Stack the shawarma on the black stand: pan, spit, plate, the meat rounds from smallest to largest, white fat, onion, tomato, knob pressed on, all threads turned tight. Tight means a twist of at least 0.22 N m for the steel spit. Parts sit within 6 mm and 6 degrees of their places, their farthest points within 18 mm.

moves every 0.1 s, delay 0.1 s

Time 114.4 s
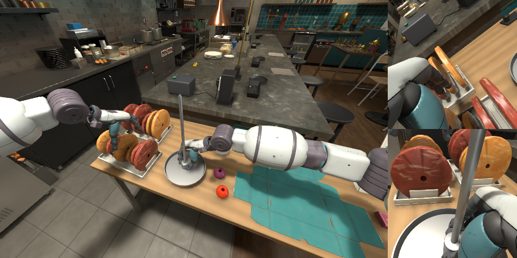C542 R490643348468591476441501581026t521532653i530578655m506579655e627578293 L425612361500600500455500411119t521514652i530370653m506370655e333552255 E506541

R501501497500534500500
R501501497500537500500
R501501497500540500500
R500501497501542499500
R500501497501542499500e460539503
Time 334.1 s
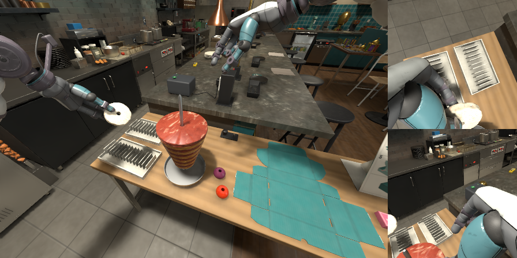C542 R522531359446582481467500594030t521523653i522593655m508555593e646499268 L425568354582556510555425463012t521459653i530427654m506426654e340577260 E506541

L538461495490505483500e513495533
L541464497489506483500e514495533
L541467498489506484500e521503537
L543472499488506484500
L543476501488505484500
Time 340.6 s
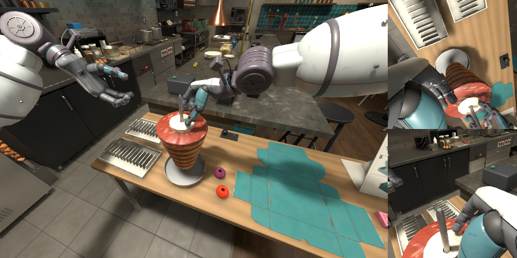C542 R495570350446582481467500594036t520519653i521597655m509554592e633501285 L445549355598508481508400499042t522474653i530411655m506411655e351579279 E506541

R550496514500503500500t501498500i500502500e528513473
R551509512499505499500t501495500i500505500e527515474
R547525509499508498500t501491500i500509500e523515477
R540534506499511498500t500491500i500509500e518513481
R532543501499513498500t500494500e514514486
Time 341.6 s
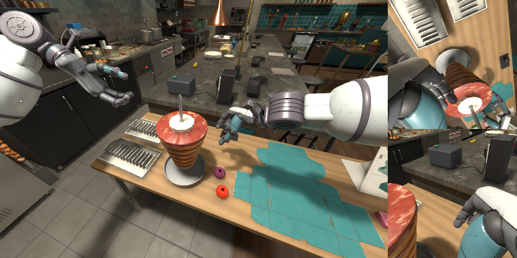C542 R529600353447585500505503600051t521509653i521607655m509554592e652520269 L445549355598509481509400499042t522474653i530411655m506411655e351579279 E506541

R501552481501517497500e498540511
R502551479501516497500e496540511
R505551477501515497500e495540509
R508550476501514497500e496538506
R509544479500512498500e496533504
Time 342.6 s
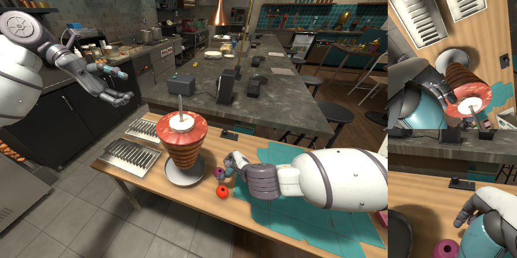C542 R535640338458588520543500590052t521509653i521607655m509554592e650552275 L445549355598509481509400499042t522474653i530411655m506411655e351579279 E506541

hold
R498507503
R495515504
R495519503
R497518501e495510505
R500515501e497506503
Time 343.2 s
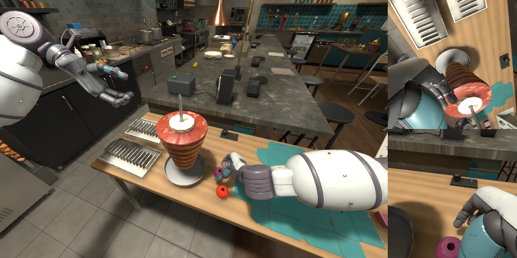C542 R534645339458588520543500590052t521509653i521607655m509554592e648555277 L445549355598509481509400499042t522474653i530411655m506411655e351579279 E506541

R500511500e498505502
hold
hold
hold
Rt500505500i500497500
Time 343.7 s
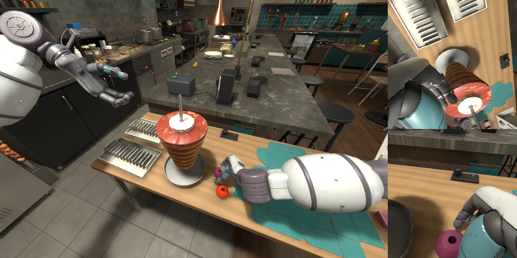C542 R534649340458588520543500590052t521509653i521607655m509554592e647557278 L445548355598508481508400499042t522474653i530411655m506411655e351579279 E506541

Rt500506500i500495500
Rt500506500i500495500
R500501500t500505500i500495500
Rt500504500i500495500
Rt500504500i500495500
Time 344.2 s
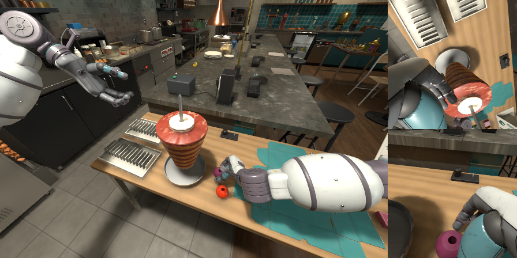C542 R534649340458588520543500590040t521517653i521600655m509554592e647558278 L445548355598508481508400499042t522474653i530411655m506411655e351579279 E506541

Rt500504500i500495500
Ri500495500
Rt500504500i500495500
Rt500502500i500497500
Rt501508499i501492499m500500498
Rt501514498i502486498m500499496
Rt501516498i502484498
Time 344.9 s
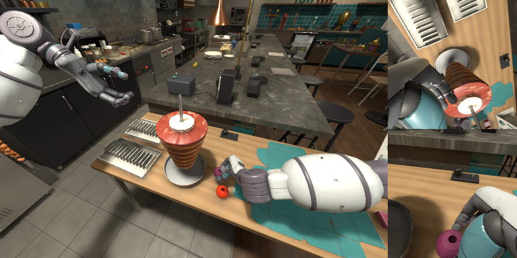C542 R534649340458588520543500590034t521520653i521595655m509554592e647558278 L445548355598508481508400499042t522474653i530411655m506411655e351579279 E506541

Rt501517497i502482497m500500496
Rm500500496
Rm500500496
Rm500500496
R500493500
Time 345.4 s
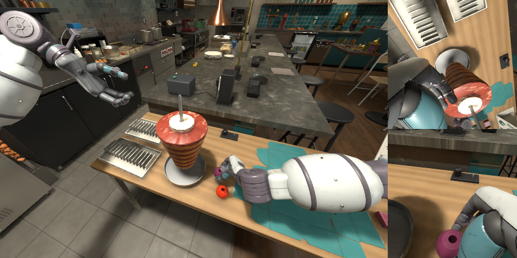C542 R534649340458588520543500590032t521521653i521594655m509553585e647558278 L445548355598508481508400499042t522474653i530411655m506411655e351579279 E506541

R500482500m500500496
R500470500e505482497
R500463500500499500500e505476496
R499456503500498500500m500502498e505471496
R497450505500497500500e504469496
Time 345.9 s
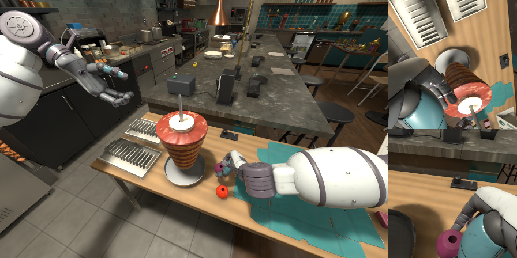C542 R534637340458588520543500590032t521521653i521594655m509554580e649549276 L445549355598508481508400499042t522474653i530411655m506411655e351579279 E506541

R497446507500497500500e504467495
R496443508500497500500e503465495
R497444507500497500500e502465494
R496444506500497500500e502468493
R497443507500497500500e502467492
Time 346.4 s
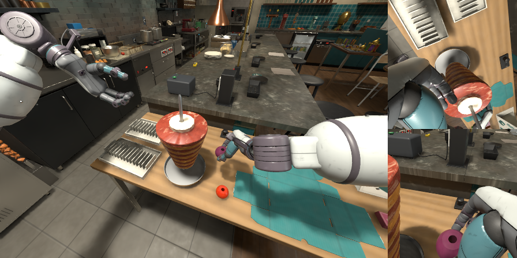C542 R532611343457588518539500592033t521521653i521594655m509556579e651534274 L445549355598508481508400499042t522474653i530411655m506411655e351579279 E506541

R497444506499496500500e501467490
R497446504499495500500e501469489
R495442504500494500500e501472489
R494444503500493500500e499473490
R493444503500493500500e500473490
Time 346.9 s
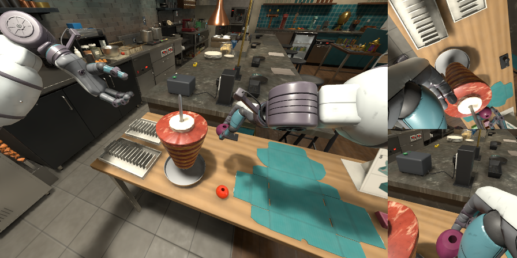C542 R530579345455588514530500595033t521521653i521594655m509556579e652516268 L445549355598508481508400499042t522474653i530411655m506411655e351579279 E506541

R490445502500492500500e497475493
R487445501500490500500e495476495
R482448501500488500500e492476499
R475450501500486500500e489477505
R467457501500485500500e483480514
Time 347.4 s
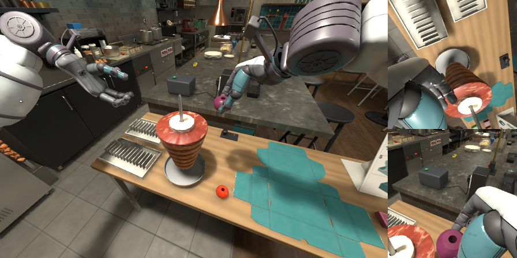C542 R524553346454588507515500599033t521521653i521594655m509556579e650505266 L445549355598508481508400499042t522474653i530411655m506411655e351579279 E506541

R458466502500484501500e478482521
R451478504500485501500e472485529
R447490505500487501500t502517498i502483497e468489534
R452499505500491501500e469493532
R463505505500495501500e475496525
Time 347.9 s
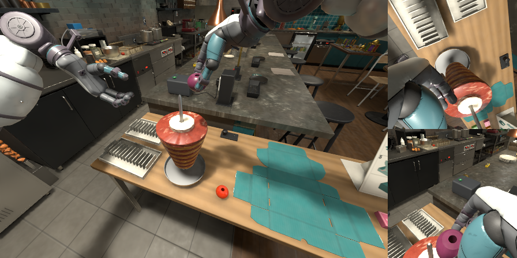C542 R501538346454589495489500599033t521521653i521594655m509556579e637496278 L445549355598509481509400499042t522474653i530411655m506411655e351579279 E506541

R478505503
R491503501
hold
hold
hold
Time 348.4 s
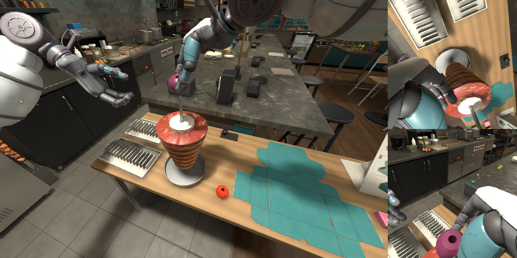C542 R490540348454588492484500599033t522521653i521593655m509556579e629495286 L445549355598508481508400499042t522474653i530411655m506411655e351579279 E506541

R500505500500499499500
R501510500
R501512500500500499500
R501510500
R500509500
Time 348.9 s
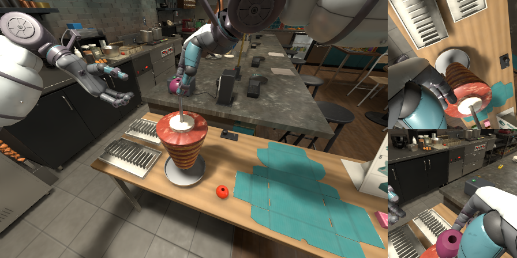C542 R491543348455589492484500599033t522521653i521593655m509556579e629496286 L445549355598508481508400499042t522474653i530411655m506411655e351579279 E506541

R500509500
R500509500
R500510500
R500513500e501503501
R500515500e500502501
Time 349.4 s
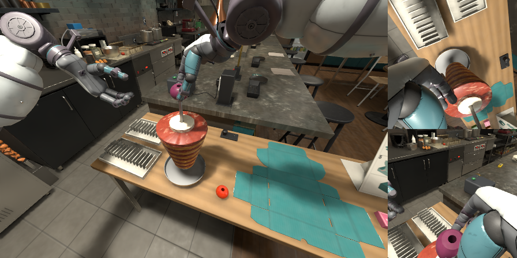C542 R491547348454589493484500599033t522521653i522593654m509556579e630498287 L445549355598508481508400499042t522474653i530411655m506411655e351579279 E506541

R500516500
R500516500
R500516500
R500515500
R500515500
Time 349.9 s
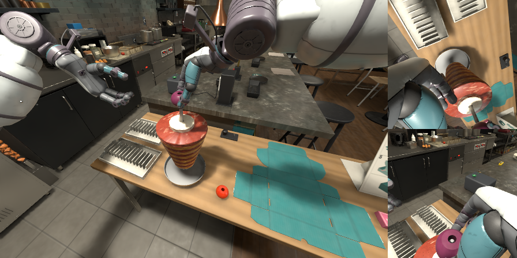C542 R491554348454589492484500599033t523521653i522593654m509556579e630501289 L445549355598508481508400499042t522474653i530411655m506411655e351579279 E506541

R500515500
R500515500
R500515500
R500516500e500503502
R500516500e500504502
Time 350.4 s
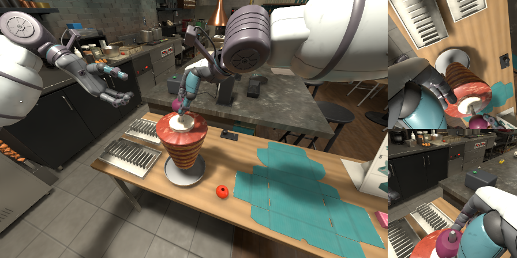C542 R491560348454589492484500599033t523521653i522593654m509556579e630504290 L445549355598509481508400499042t522474653i530411655m506411655e351579279 E506541

R500515500
R500516500
R500515500t499518497
R500515499
R500514500
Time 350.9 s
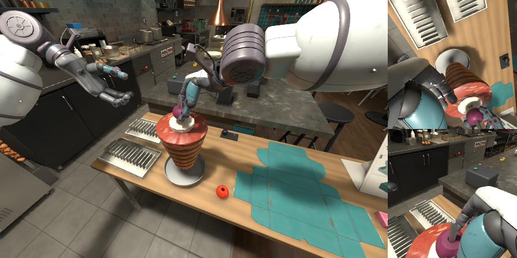C542 R491566348455589492484500599033t523521653i522593654m509556579e630506291 L445548355598508481508400499042t522474653i530411655m506411655e351579279 E506541

R500512500
R500509500
hold
hold
hold
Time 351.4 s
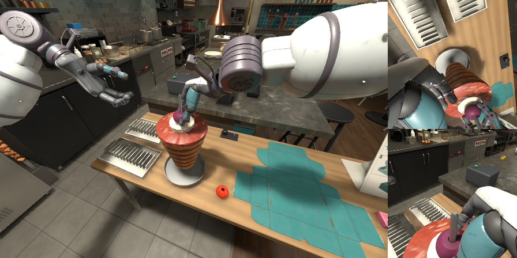C542 R491570348455589492484500599033t522521653i522593654m509556579e630509292 L445548355598508481508400499042t522474653i530411655m506411655e351579279 E506541

Rt500509499i501492499
Rt501500500i500499500
Rt500499500i500501500
hold
Rt499499500i500501500
hold
Rt499495500i500505500m500500501
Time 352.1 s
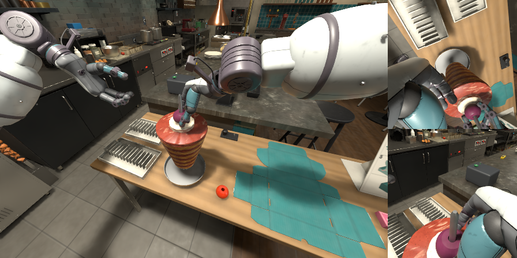C542 R491571348455589492484500599037t522518653i521596654m509556579e630509292 L445548355598508481508400499042t522474653i530411655m506411655e351579279 E506541

Rt499492500i500508500m500499506
Rt499490500i500510500m500498509
Rt500494500m500499509
Rm500500507
Rm500501505
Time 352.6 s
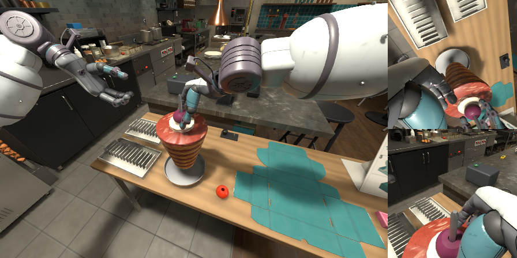C542 R491571348455589492484500599051t522509653i521606655m509554589e630509292 L445548355598508481508400499042t522474653i530411655m506411655e351579279 E506541

hold
hold
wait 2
R505497501e505496495
R515491502e510494488
R528486504e520497479
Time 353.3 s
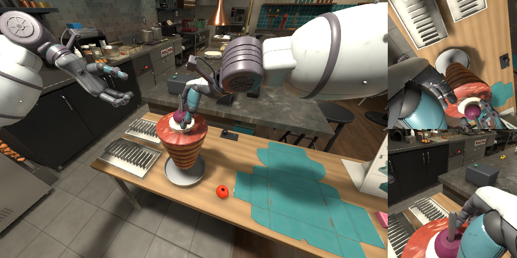C542 R492570348455589492484500599052t522508653i521607654m509555592e631509291 L445549355598508481508400499042t522474653i530411655m506411655e351579279 E506541

R542486506e528500470
R550493507499501500500t500501500i500499500e530505467
R552503507497501499500t500505500i500494500m500500499e530511468
R548518504495501498500t500501500i500499500m500500501e525513473
R541531502494501497500t500501500
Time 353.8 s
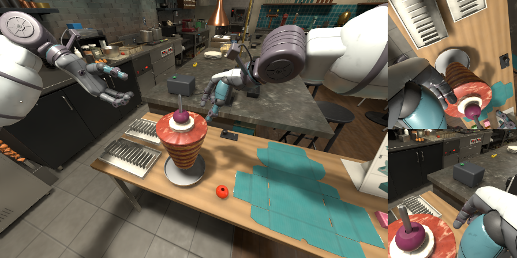C541 R515567351455589491485503599048t522511653i521603655m509555592e644510277 L445549355598508481508400499042t522474653i530411655m506411655e351579279 E506541

R532541497494501497500i500502500m500500501
R525547493495501497500
R518549489e509520492
R512550484499501499500e509519492
R509550480e509523492
